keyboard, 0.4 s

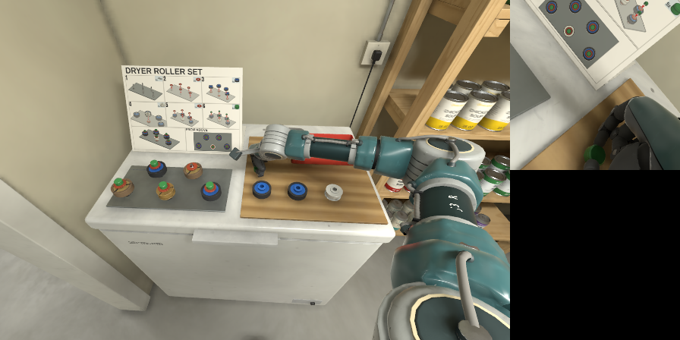R 6 534 513, 0 100 -1, -31 1 95, 7, tips 19 31 106, 18 62 108, 6 45 63, -10 42 56, -22 41 51. Base. Head -26 46. Camera 554, 0 72 69, 100 0 0

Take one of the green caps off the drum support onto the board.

> f9 z3 thumb 0 -9 4 index -2 11 5 little -1 0 0
